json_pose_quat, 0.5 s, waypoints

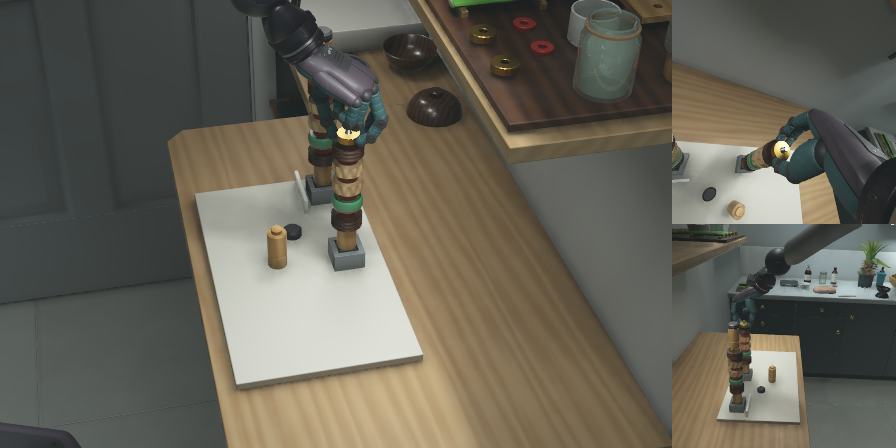R 645 146 237, -1 1 -100, 100 -5 -1, 23, tips 15 28 124, 24 66 125, 6 67 125, -10 42 57, -22 41 51. Base. Camera 815 -1091 1061, -12 78 -62, 99 15 1
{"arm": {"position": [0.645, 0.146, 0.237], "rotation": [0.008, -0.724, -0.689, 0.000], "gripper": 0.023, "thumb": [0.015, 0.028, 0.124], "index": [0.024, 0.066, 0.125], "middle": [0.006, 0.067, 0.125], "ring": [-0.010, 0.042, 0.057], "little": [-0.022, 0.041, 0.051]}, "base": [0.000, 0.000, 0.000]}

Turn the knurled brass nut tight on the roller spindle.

{"arm": {"position": [0.646, 0.146, 0.240], "rotation": [0.000, -0.970, -0.243, 0.001], "gripper": 0.009, "thumb": [0.017, 0.049, 0.117], "index": [0.023, 0.057, 0.122], "middle": [0.006, 0.057, 0.121], "ring": [-0.010, 0.043, 0.056], "little": [-0.021, 0.042, 0.051]}}
